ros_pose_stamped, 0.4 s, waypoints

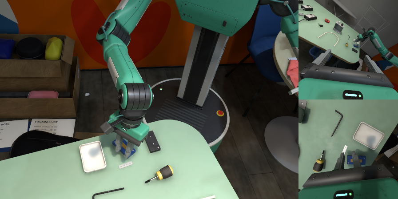R 780 -33 59, 25 -2 -97, -13 -99 -2, 24. L 541 393 259, 65 -66 -38, -54 -75 37, 110. Camera 1179 172 828, -61 -22 -76, -43 90 9
right_pose: {position: {x: 0.7795, y: -0.0328, z: 0.0594}, orientation: {x: -0.990, y: 0.067, z: -0.127, w: 0.000}}
right_gripper: {position: 0.0242}
left_pose: {position: {x: 0.5412, y: 0.3929, z: 0.2592}, orientation: {x: 0.815, y: -0.155, z: 0.460, w: 0.317}}
left_gripper: {position: 0.1100}

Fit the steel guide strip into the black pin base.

right_pose: {position: {x: 0.7840, y: -0.0329, z: 0.0594}, orientation: {x: -0.969, y: 0.213, z: -0.122, w: -0.021}}
right_gripper: {position: 0.0248}
left_pose: {position: {x: 0.5412, y: 0.3930, z: 0.2592}, orientation: {x: 0.815, y: -0.155, z: 0.460, w: 0.317}}
